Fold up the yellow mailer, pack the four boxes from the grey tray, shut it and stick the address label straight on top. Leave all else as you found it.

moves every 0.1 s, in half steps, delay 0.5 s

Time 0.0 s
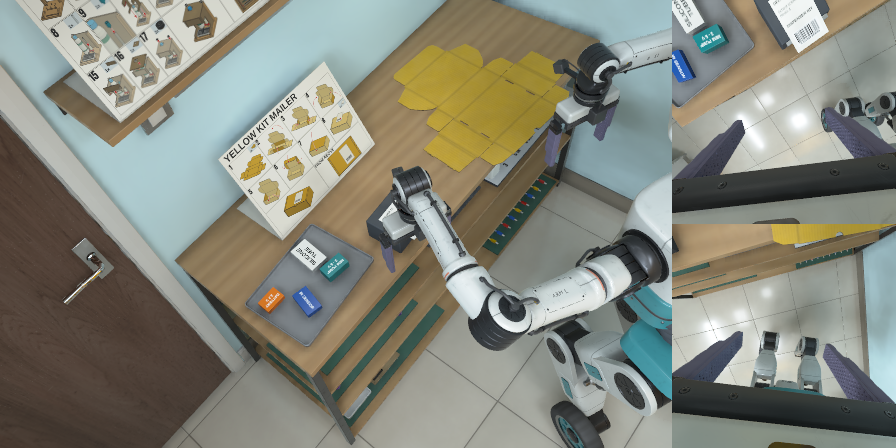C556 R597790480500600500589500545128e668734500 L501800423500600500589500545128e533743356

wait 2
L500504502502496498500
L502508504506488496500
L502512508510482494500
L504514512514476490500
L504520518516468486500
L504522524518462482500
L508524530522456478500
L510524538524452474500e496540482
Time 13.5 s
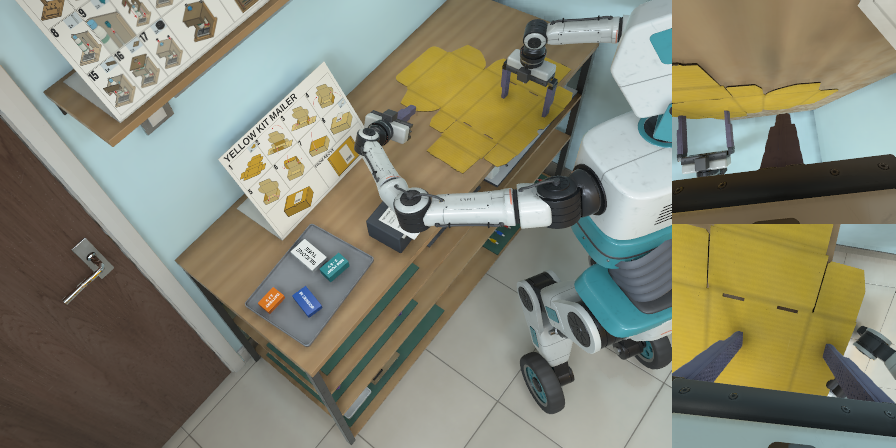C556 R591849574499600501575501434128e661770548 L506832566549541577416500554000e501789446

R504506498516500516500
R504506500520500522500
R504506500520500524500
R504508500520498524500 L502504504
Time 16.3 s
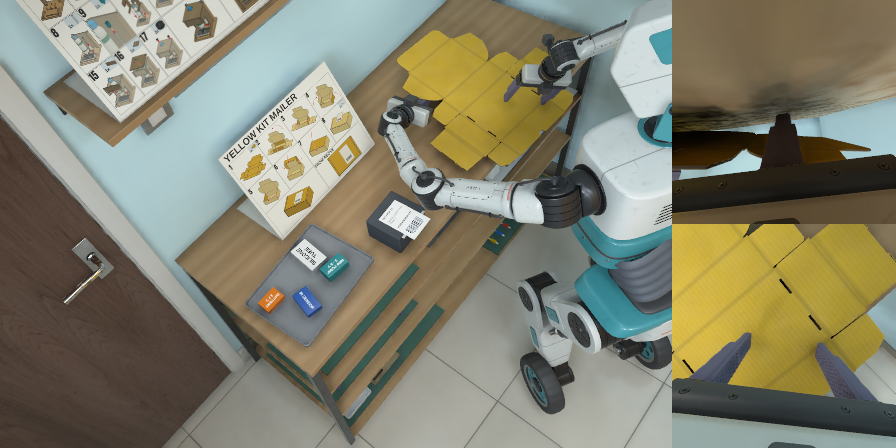C556 R589843574476590537597523506102e676758550 L522845591550541577416500555000e513803470

R494522498514476498500
R496536502e494520504
R498540502500498500500
R500536500
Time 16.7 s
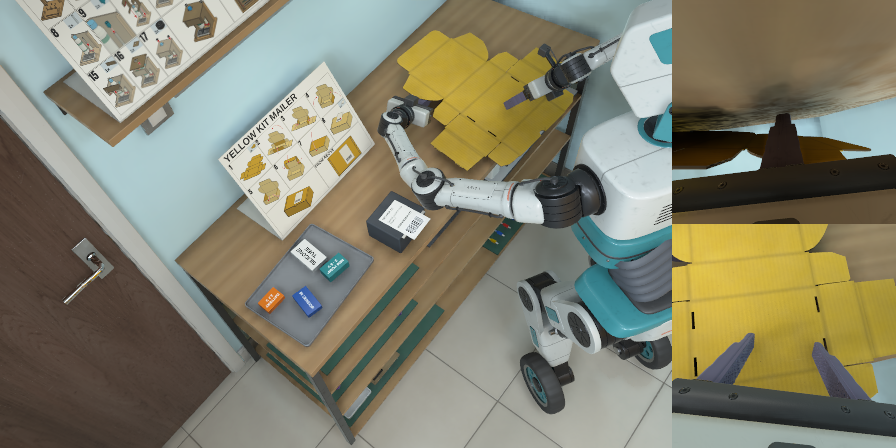C556 R586841573462581545583509554092e679755550 L522845591550541577416500555000e513803470

R502530500
hold
hold
hold
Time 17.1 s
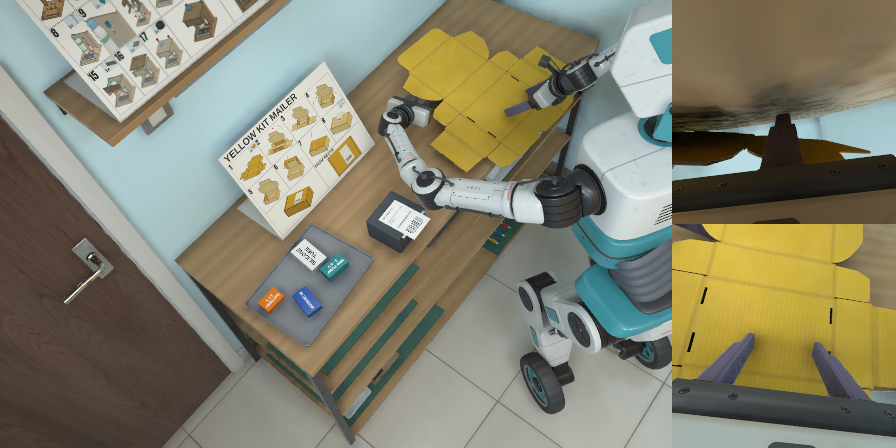C556 R584845573454576546571500571092e680758551 L522845591550541577416500555000e513803470

L504484496498504506500
L512466488500510516500
L522446478500520528500
L530438470498528538500
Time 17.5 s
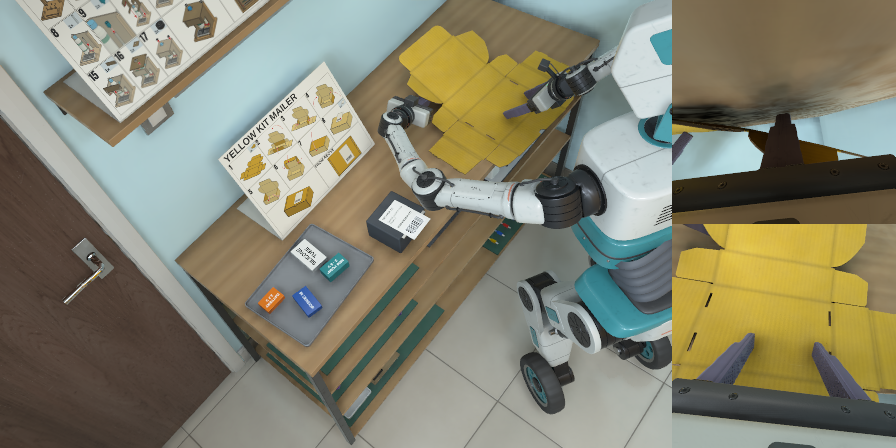C556 R584847573453575546571500571092e680760551 L522845591550541577416500555000e513803470

L540436466500532544500e476432484
L548442462500532544500
L560448453500532538500
L568456445498528532500
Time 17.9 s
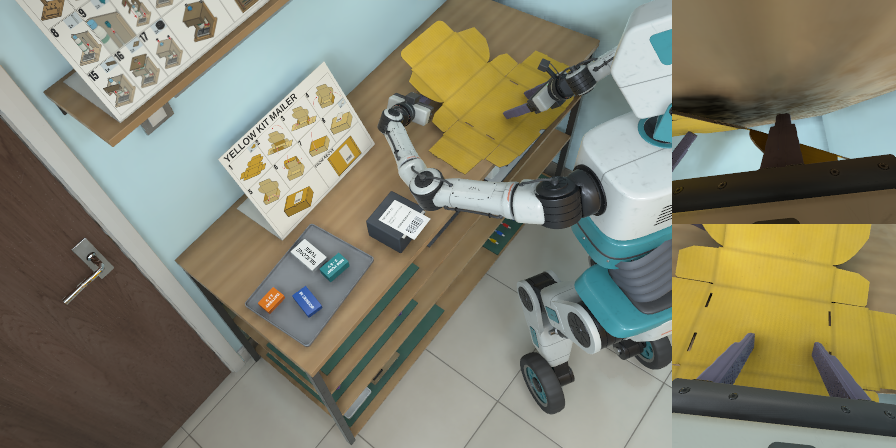C556 R584847573453575546571500571092e680760551 L524842590550543575418495557000e511800468

L571472437498520520500
L571488435498510510500
L569510435
L563522439
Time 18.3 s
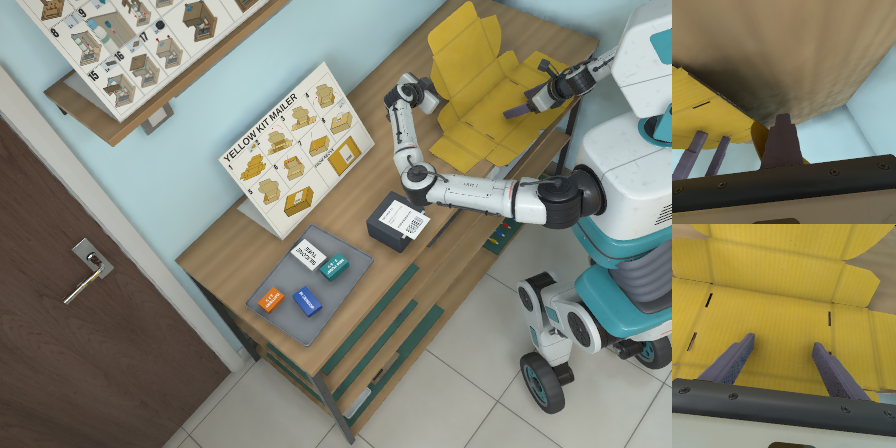C556 R584847573454575547571500571092e680760552 L531828582549558564438472573000e506787464

L550526452500502498500e492500466
L530522470e496496482
L504506496
L480488522
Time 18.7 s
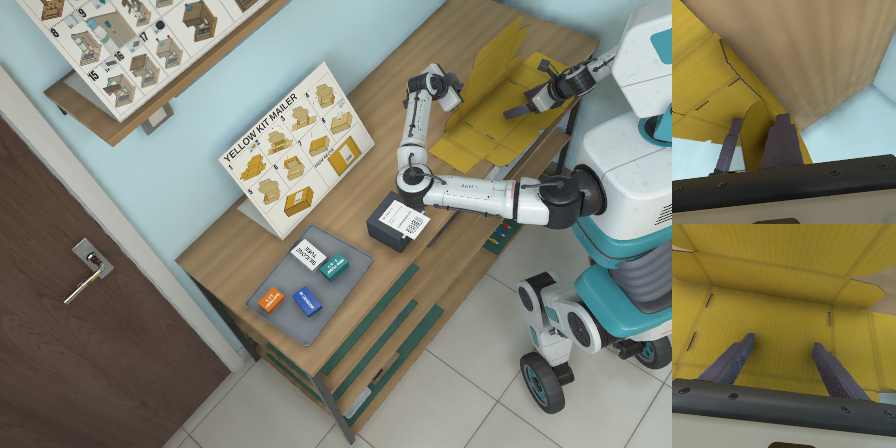C556 R584847573454575547571500571092e680760552 L546822569547567557455463581000e502781457

L450478550
L429480573498500498500
L419500581498496494500
L417524577500488488500
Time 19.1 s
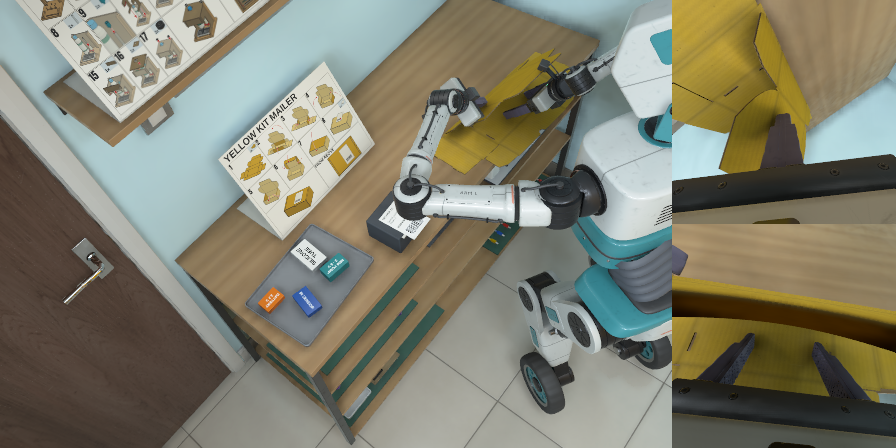C556 R584847573454575547571500571092e680760552 L557826559547567558455462581000e500780449

L421540563500476474500
L424546545500466462500
L422542519500462456500
L420534495500466458500
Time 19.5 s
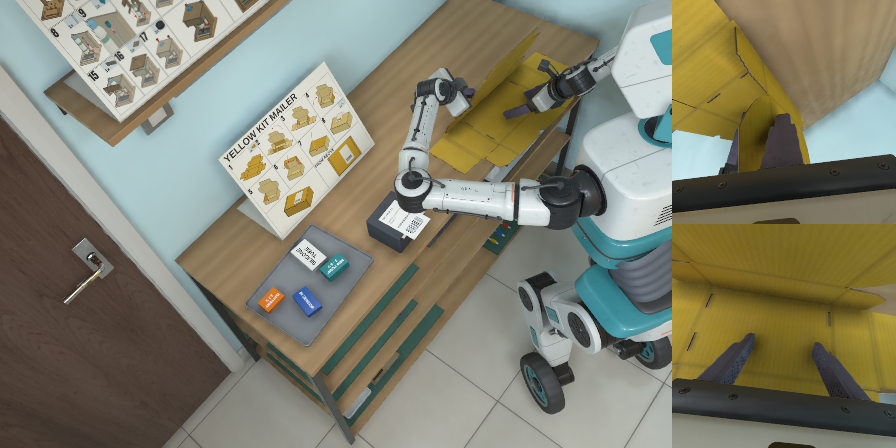C556 R584847573454575547571500571092e680760552 L548822568548567557455463581000e502781456

L428528469500478474500e490520458
L446526452498490492500
L474530452496506516500
L498540462496520536500
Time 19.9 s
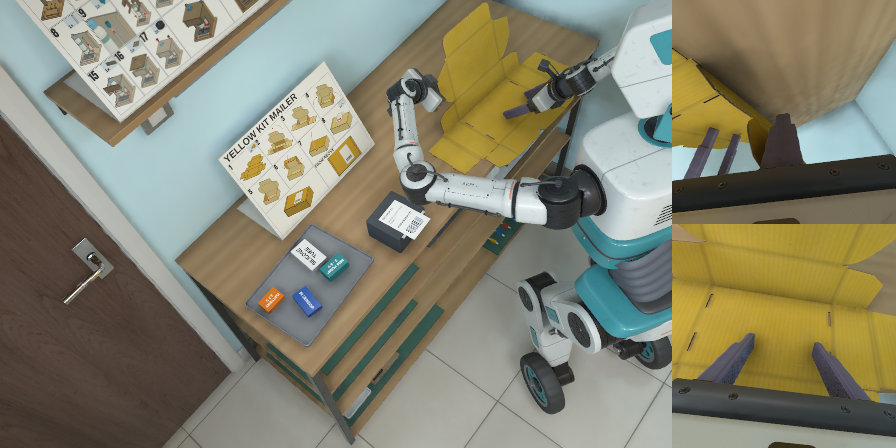C556 R584847573454575547571500571092e680760551 L531828581551558564437474574000e506788464

L508544466496528546500
L506542466494528546500
L504534474494522536500
L502524484496514524500
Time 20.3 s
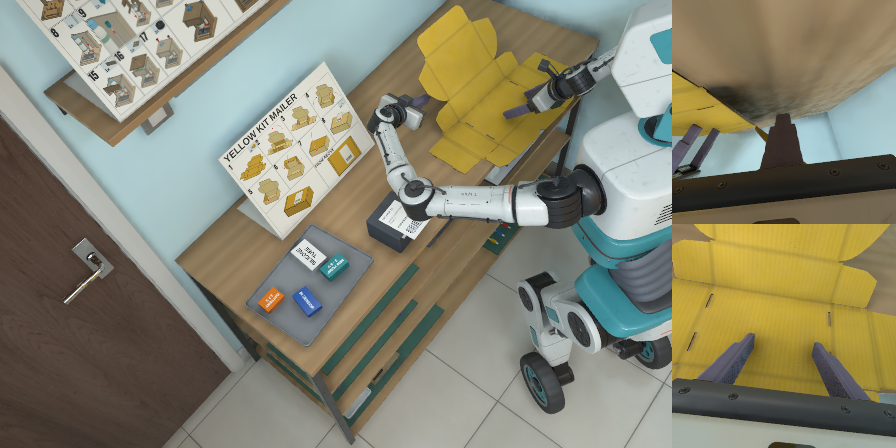C556 R584847573454575547571500571092e680760552 L516835575550548572422489562000e504793455

L500514492498508512500
hold
hold
hold
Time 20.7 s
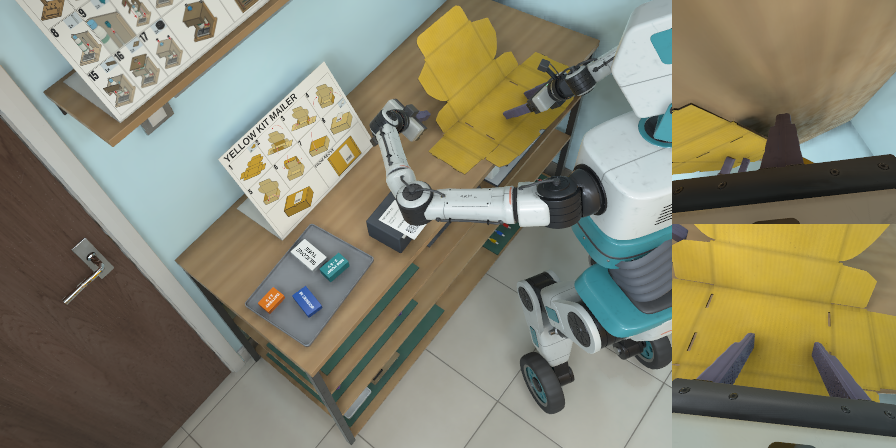C556 R584847573454575547571500571092e680760552 L517843567545565562440470574000e503791452

L514502494
L528504486
L540496482
L550484480
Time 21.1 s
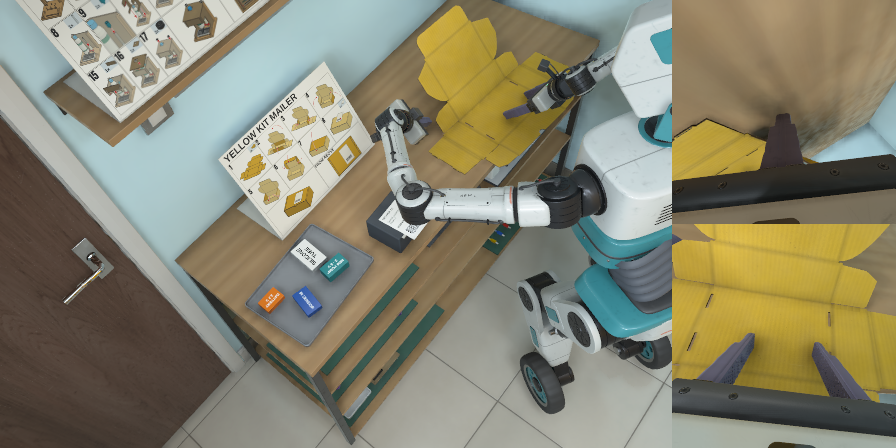C556 R584847573454575547571500571092e680760552 L517846564541570558450464579000e502790452

L558468481
L564460489e494476486
L568464505e498480506
L568472521e502488522
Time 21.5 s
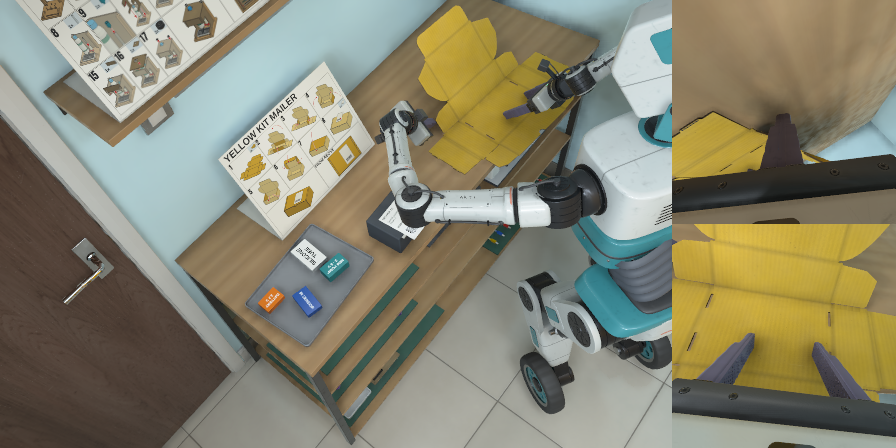C556 R584847573454575547571500571092e680760552 L521846562541570558450465579000e502789450

L564486537
L552500550
L534508548
L516512534
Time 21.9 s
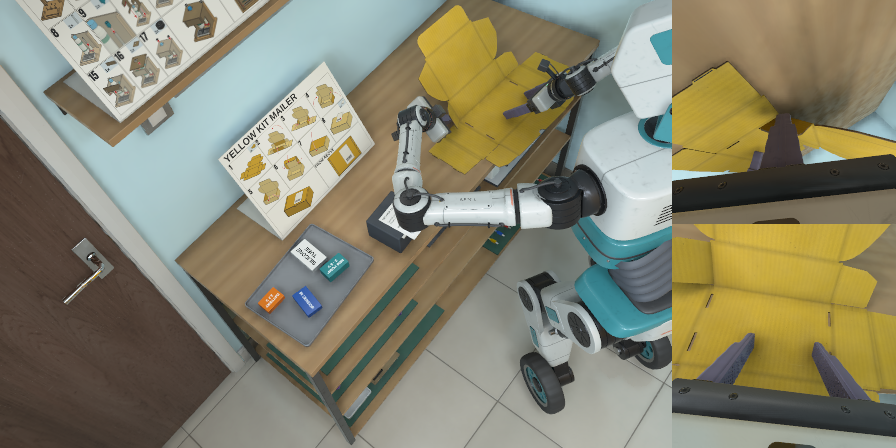C556 R584847573454575547571500571092e680760552 L534839559541570558449464578000e500786445

L500504506
L488494476
L466482450
L449476434500502502500
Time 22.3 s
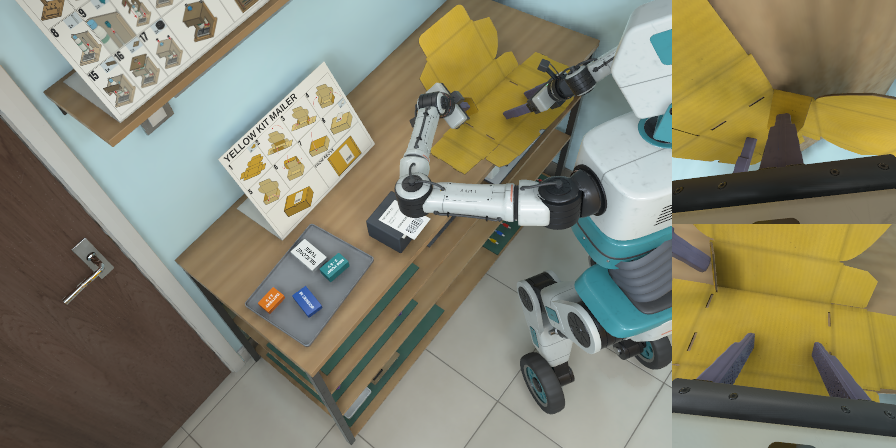C556 R584847573454575547571500571092e680760552 L546836568541571558450465579000e502785454

L451474432498510506500
L459480438494520514500
L470494446490536524500
L478512450486548532500
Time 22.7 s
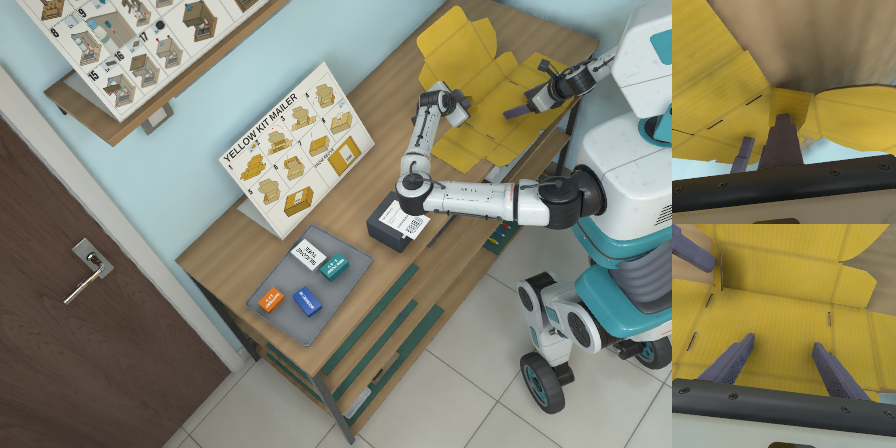C556 R584847573454575547571500571092e680760552 L546836566541570558449465579000e502785455

L482518450486554536500
L480520448486556538500e502480526
L478520448484556538500e504480530
L476518450484554538500
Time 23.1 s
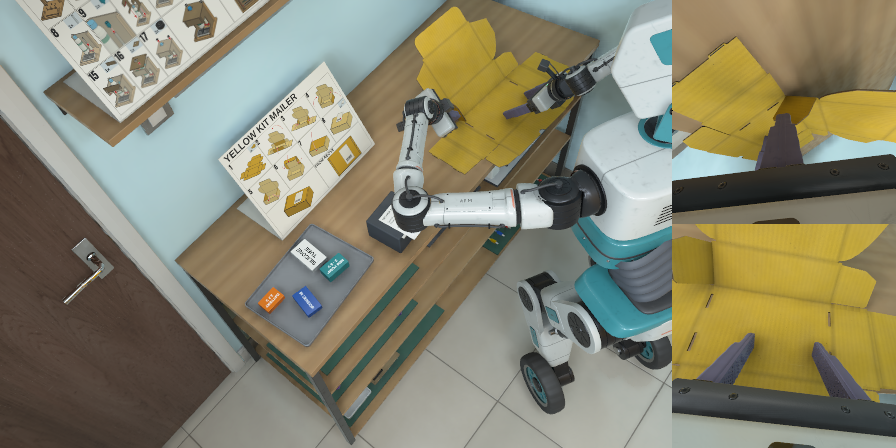C556 R584847573454575547571500571092e680760552 L536831552541575552461463584000e500782442

L474518450484554540500
L474518450486556538500
L476518454486552536500
L478520460486546532500
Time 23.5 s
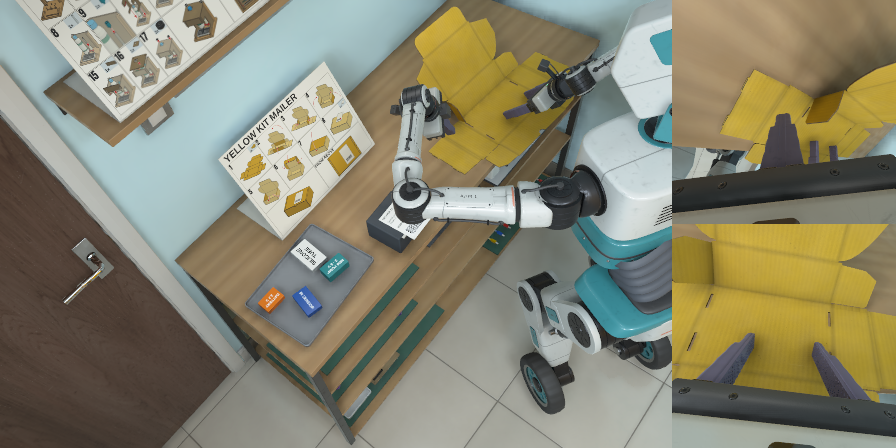C556 R584847573454575547571500571092e680760551 L531834540535589528508467594000e500779446

L488536470490534524500
L498554478494520514500
L504556488498508506500
L508544500
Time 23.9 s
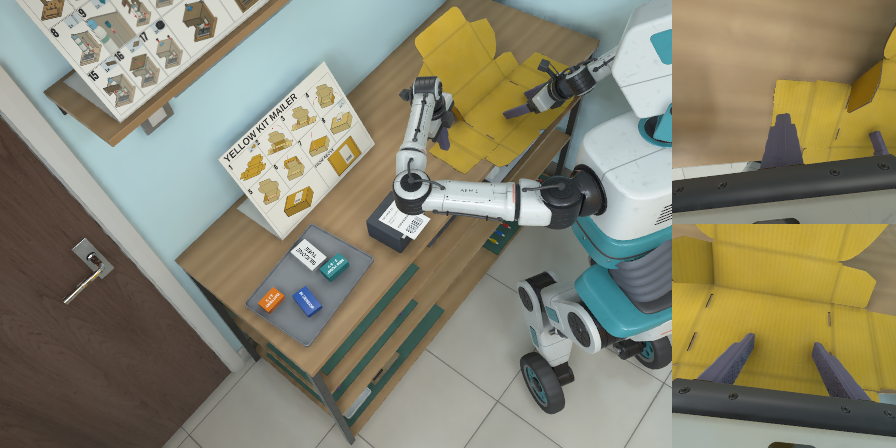C556 R584847573454575547571500571092e680760552 L526838529515599508552486584000e501777451

L510524508
L512508512
L510502512
L504500506
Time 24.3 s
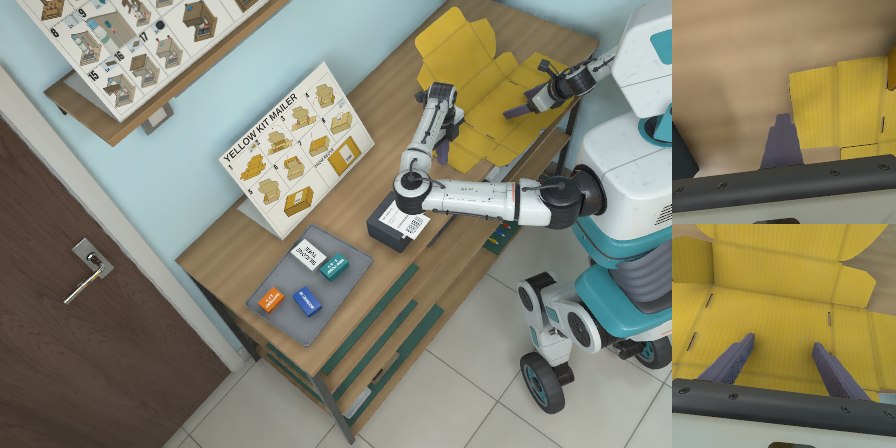C556 R584847573454575547571500571092e680760552 L524846523500600500571500571000e501778452

L504492506e500490502
L504482506
L508470510
L510460514
